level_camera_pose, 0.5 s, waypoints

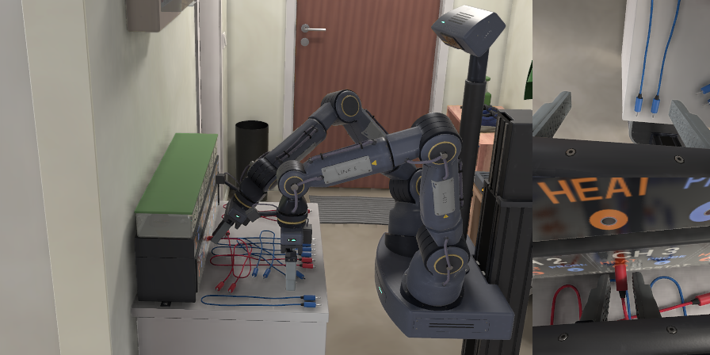R -124 814 1684, -57 82 2, 3 0 100, 24. L 65 744 1360, 0 100 0, 2 0 100, 110. Base. Camera 858, 1 36 93, 100 -1 0
R469704671443582502503500600024 L516686590500600500502500600110 B500500500

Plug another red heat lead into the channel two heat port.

R472698667442582497496501600024
